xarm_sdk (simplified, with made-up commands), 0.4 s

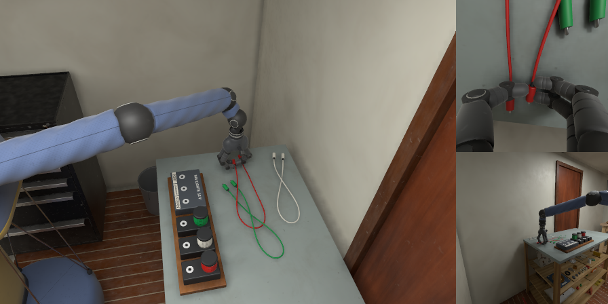R 1005 96 4, 0 3 -100, -100 -5 0, 6, tips 0 -16 158, 15 12 159, -15 13 160. Base. Camera 690 -934 1056, 20 71 -67, 97 -24 3
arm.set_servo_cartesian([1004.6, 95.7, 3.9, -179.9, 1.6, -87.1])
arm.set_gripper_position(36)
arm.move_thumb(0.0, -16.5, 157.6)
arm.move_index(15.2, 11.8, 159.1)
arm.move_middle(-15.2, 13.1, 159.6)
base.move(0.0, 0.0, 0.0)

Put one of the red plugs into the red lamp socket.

arm.set_servo_cartesian([1003.8, 95.1, 37.8, -179.9, 1.6, -87.2])
arm.set_gripper_position(0)
arm.move_thumb(0.0, -1.9, 148.5)
arm.move_index(15.2, 0.5, 152.8)
arm.move_middle(-15.2, 0.0, 152.8)
base.move(-0.1, 0.0, 0.0)
